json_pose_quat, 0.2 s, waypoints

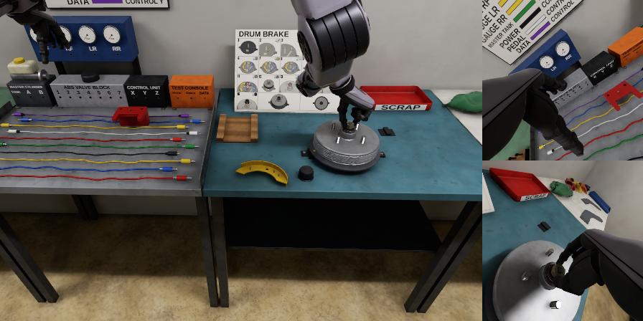R 228 -536 120, -1 0 -100, 20 -98 0, 8, tips 14 30 124, 22 63 125, 5 44 67, -11 40 59, -27 38 54. L 335 328 300, 0 0 -100, -100 0 0, 96, tips 15 12 123, 26 -105 124, 5 -106 125, -16 -106 122, -40 -102 103. Base. Camera -588 -223 635, 78 1 -63, 1 -100 -1
{"right": {"position": [0.228, -0.536, 0.120], "rotation": [0.002, -0.995, -0.098, 0.003], "gripper": 0.008, "thumb": [0.014, 0.030, 0.124], "index": [0.022, 0.063, 0.125], "middle": [0.005, 0.044, 0.067], "ring": [-0.011, 0.040, 0.059], "little": [-0.027, 0.038, 0.054]}, "left": {"position": [0.335, 0.328, 0.300], "rotation": [0.000, 0.707, -0.707, 0.000], "gripper": 0.096, "thumb": [0.015, 0.012, 0.123], "index": [0.026, -0.105, 0.124], "middle": [0.005, -0.106, 0.125], "ring": [-0.016, -0.106, 0.122], "little": [-0.040, -0.102, 0.103]}, "base": [0.000, 0.000, 0.000]}

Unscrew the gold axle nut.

{"right": {"position": [0.228, -0.537, 0.121], "rotation": [0.003, -0.946, -0.325, 0.000], "gripper": 0.000, "thumb": [0.017, 0.047, 0.119], "index": [0.021, 0.046, 0.119], "middle": [0.005, 0.045, 0.063], "ring": [-0.011, 0.041, 0.056], "little": [-0.027, 0.039, 0.051]}, "base": [0.000, 0.000, 0.001]}
